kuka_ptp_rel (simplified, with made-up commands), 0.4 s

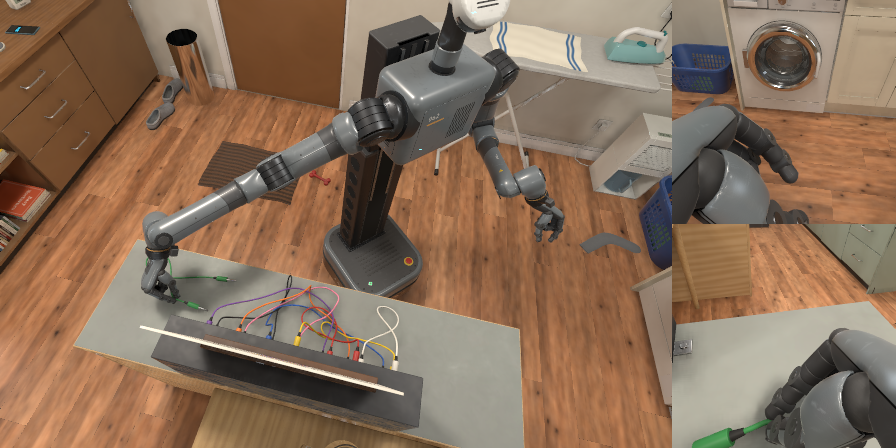R joints -25 48 71 45 67 -60 -3, 50 -855 43, 44 21 -87, 19 -97 -14, 0, tips 17 39 124, 24 53 126, 6 45 64, -14 42 57. L joints -12 25 -26 126 -19 -81 115, 482 239 87, 48 -30 -83, -35 -93 14, 12, tips 17 -27 123, 25 -66 125, 6 -44 75, -13 -40 67. Torso joints 716. Base. Camera 594 -684 1076, -43 31 -85, 52 85 5

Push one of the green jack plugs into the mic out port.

R: PTP_REL {A1 3.44, A2 5.44, A3 -0.86, A4 -13.76, A5 3.31, A6 2.41, A7 -8.91}
L: PTP_REL {A1 -0.05, A2 0.02, A3 0.03, A4 0.05, A5 0.02, A6 0.03, A7 0.00}
